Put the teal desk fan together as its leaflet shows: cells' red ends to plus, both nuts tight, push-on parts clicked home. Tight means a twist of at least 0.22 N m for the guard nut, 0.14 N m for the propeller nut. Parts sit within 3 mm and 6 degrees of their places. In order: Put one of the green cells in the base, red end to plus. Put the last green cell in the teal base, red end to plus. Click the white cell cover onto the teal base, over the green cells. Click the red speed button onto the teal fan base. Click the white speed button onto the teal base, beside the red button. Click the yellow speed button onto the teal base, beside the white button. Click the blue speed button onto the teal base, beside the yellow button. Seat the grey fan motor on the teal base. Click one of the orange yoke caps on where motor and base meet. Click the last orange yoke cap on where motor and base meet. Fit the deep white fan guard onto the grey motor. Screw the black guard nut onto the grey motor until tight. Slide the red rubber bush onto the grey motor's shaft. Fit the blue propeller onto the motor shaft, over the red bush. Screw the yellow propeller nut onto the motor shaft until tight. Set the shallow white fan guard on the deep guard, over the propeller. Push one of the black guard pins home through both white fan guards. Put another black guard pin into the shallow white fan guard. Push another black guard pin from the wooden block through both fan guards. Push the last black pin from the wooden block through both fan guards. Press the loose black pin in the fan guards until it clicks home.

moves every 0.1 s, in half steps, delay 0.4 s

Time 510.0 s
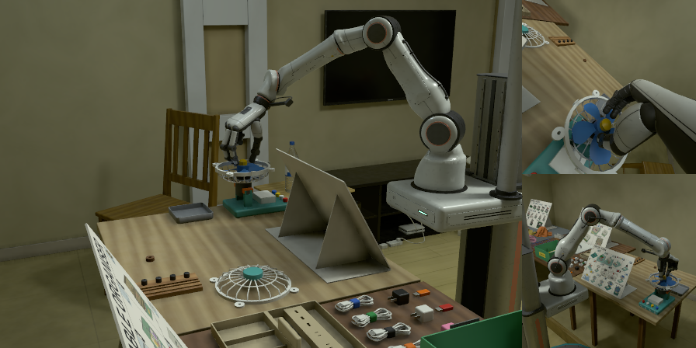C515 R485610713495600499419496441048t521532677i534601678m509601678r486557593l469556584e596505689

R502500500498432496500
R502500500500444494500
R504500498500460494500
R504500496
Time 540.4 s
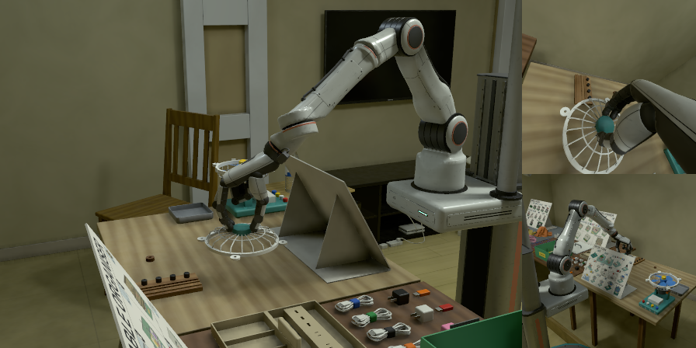C515 R487620582498600500402498519040t521535677i534595678m509598678r486560580l469560572e597507632

R473426564500482500500
R475432568500480500500
R472440576500478500500
R474450582500476500500
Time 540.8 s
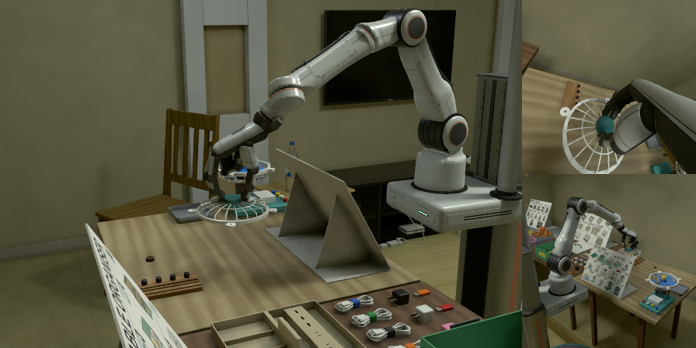C515 R480601596498600500400498505040t521535677i534595678m509598678r486560580l469560572e602500644

R475468590500474500500
R477482595500474500500
R481494599500472500500
R487498599500472500500
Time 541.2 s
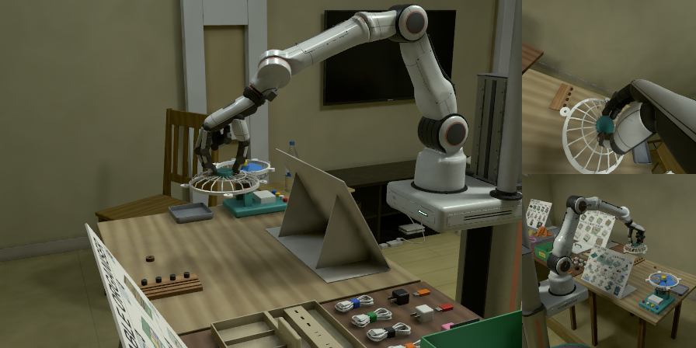C515 R475589609498600500400498491040t521535677i534595678m509598678r486560580l469560572e603498650

R493498600498472500500
R499498600498472500500
R505500601500472500500
R509502599500474500500
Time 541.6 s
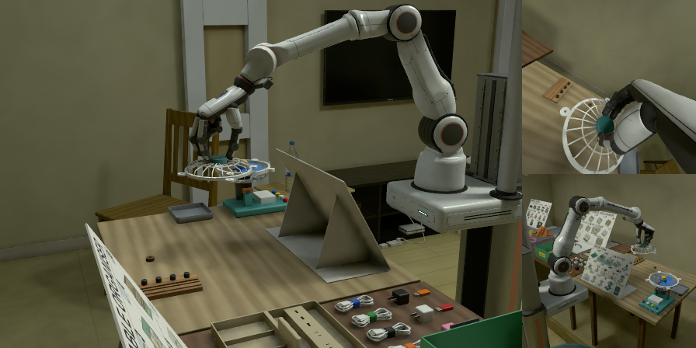C515 R470586630498600500405498470040t521535677i534595678m509598678r486560580l469560572e602497658

R515504599500474498500
R519508598500474498500
R521512598500474498500
R523514596500474498500
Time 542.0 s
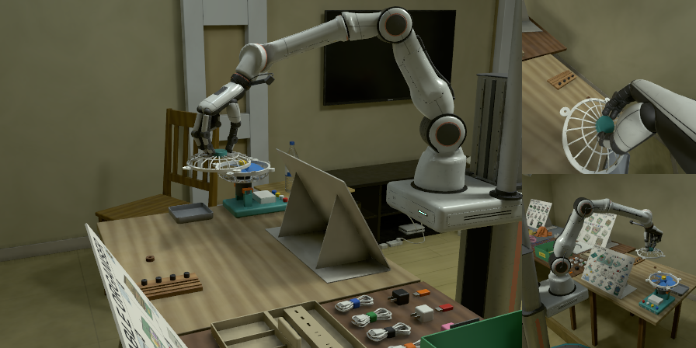C515 R469586651498600499413497451040t521535677i534595678m509598678r486560580l469560572e599499666

R525518594500476498500
R527520592502476498500
R529522592502476498500
R531524593500476496500
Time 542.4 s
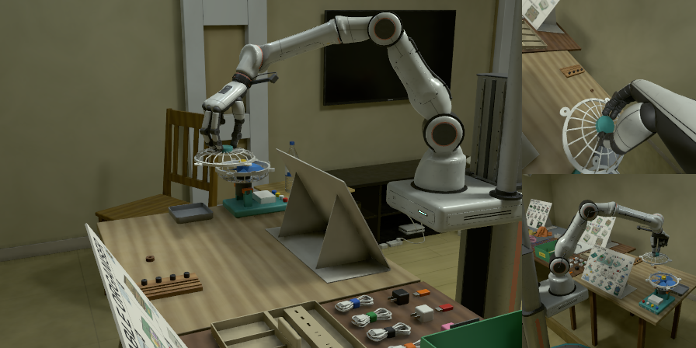C515 R473588673498600498424497435040t521535677i534595678m509598678r486560580l469560572e595501674

R532524591500476496500
R530522588502476496500
R527518574502480496500
R520516556500484496500
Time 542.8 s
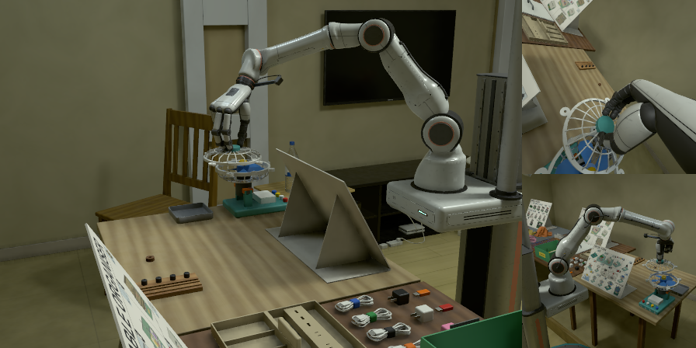C515 R478592693497600498438496422040t521535677i534595678m509598678r486560580l469560572e591506684

R514516533
R507514513502496498500
R504506500
hold
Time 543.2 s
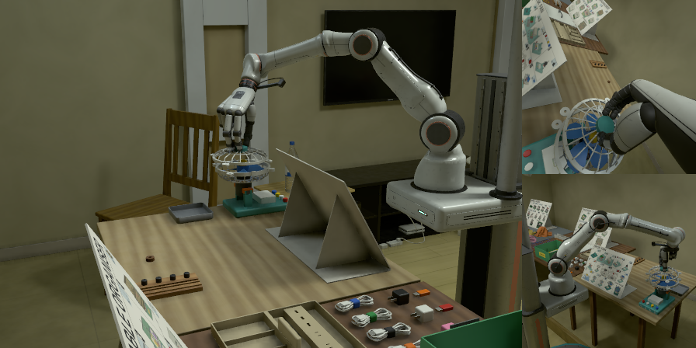C515 R483597711498600497451496413040t521535677i534595678m509598678r486560580l469560572e586513694

hold
hold
hold
hold
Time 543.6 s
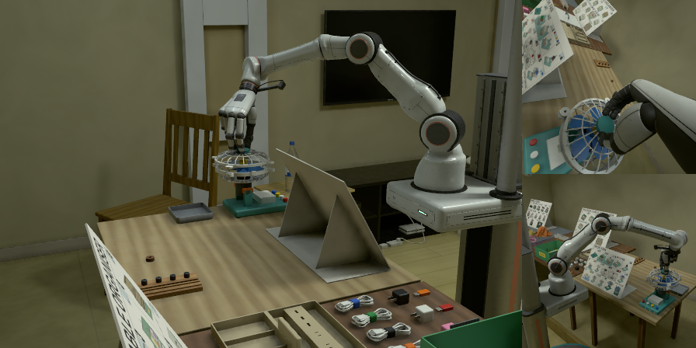C515 R484599714499600497454497411040t521535677i534595678m509598678r486560580l469560572e584516697

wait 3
R506498496
R506498494
R504496496
hold
hold
R502500498
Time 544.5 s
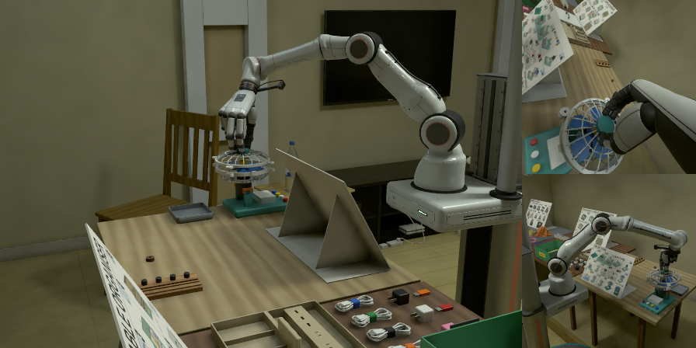C515 R485600714499600497454497411040t521535677i534595678m509598678r486560580l469560572e585516696

R502504498t502512498i499493499m499496500r499502500
R502506498
R504504498
R504502498
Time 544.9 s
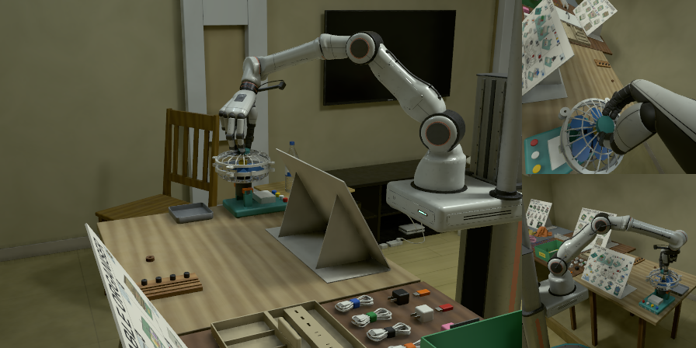C515 R485599713499600498454497411040t521535677i534595678m509598678r486560580l469560572e585516696

Rt500506499i500495499m500494498
Rt499504499i500496499m500495498
Rt498497502i501499501m501496501r501496514l501496512
Rt499497502i500500501
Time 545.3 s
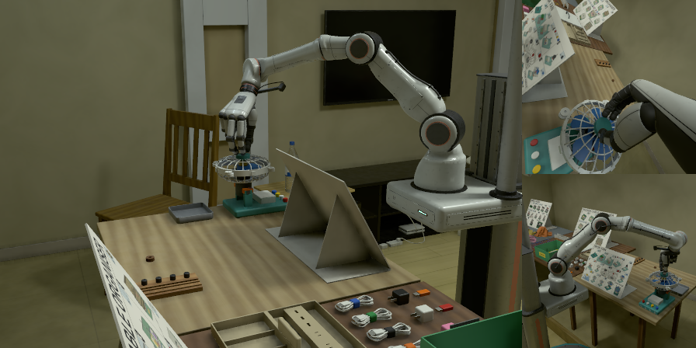C515 R485601713499600498454497411026t523544675i533589677m508595678r485561580l469560572e584516696

Rt499498502i500499501m500498501
Rt500503501i500496501m500495500l501500503
Rt500505500i500496500m500494500
Rt500506500i500495500m500495500
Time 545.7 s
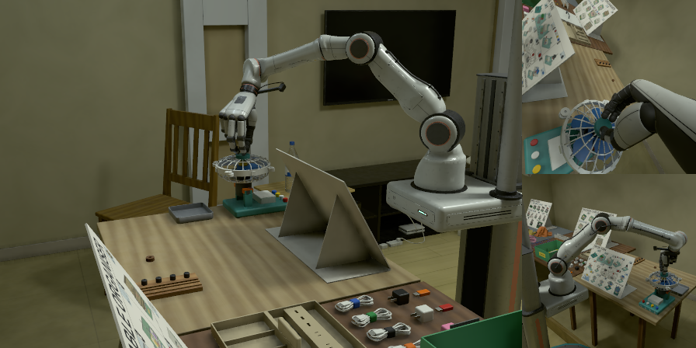C515 R485601713499600498454497411021t522546676i534586677m509590678r486558587l469556579e584516696

Rt500506500i500494500m500494500
Rt500505500i500495500m500494500
Rt500505500i500494500m500495500
Rt500498500i500505500m500504500
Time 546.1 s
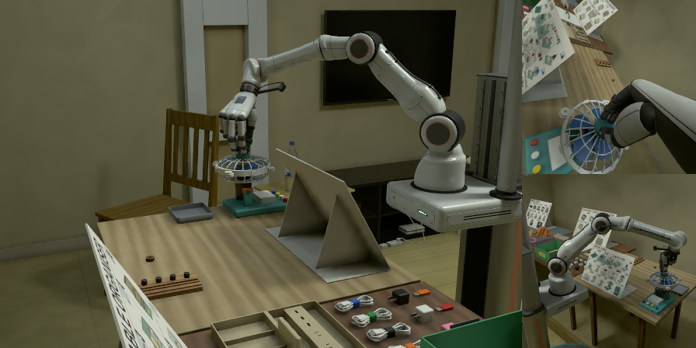C515 R485601713499600498454497411014t522548677i534582678m509584678r486557594l470556585e584516696

Rt499491500i500512500m500511500
R502496498t499482500i500516500m500516500
Rt500478499i500518500m500517500
R502498500t500481499i500518500m500517500
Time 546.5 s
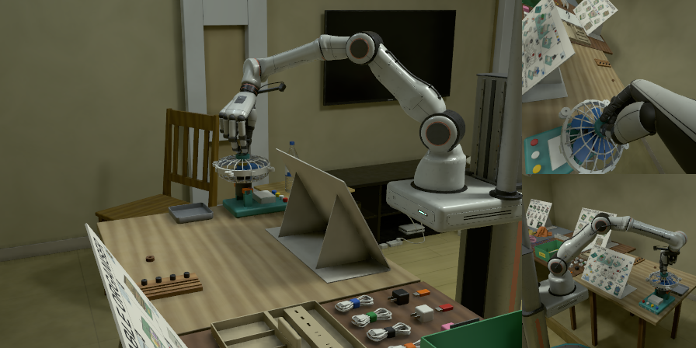C515 R485601713499600498454497411001t522554677i534576678m509578678r486557594l470556585e584516696

R502504500500502500500t500489500i500513500m500512500
R502510500502504500500t500496500i500507500
R502512500502504500500
R502510498
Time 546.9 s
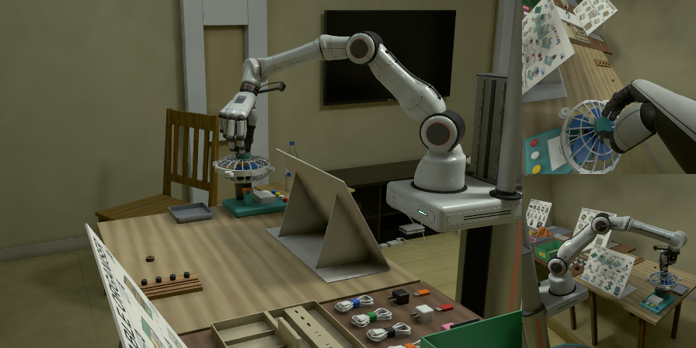C515 R485601713499600498454497411041t521534677i534596678m509597678r486557594l470556585e584516696

R504508498
R504504500
hold
hold
